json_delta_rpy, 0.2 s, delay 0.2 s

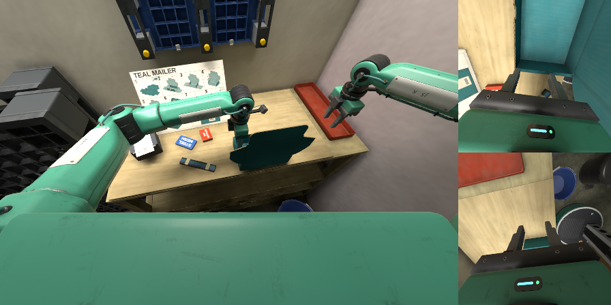R 576 -418 194, 1 0 -100, -98 -19 -1, 45. L 534 -43 124, 1 0 -100, -99 -13 -1, 61. Base. Head 0 57. Camera 126 -3 657, 54 0 -84, 0 -100 0

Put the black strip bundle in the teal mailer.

{"left": {"position": {"x": -11.6, "y": 53.6, "z": -0.5}, "rotation": {"roll": 0.3, "pitch": 0.3, "yaw": -3.2}, "grip": 0.59}}
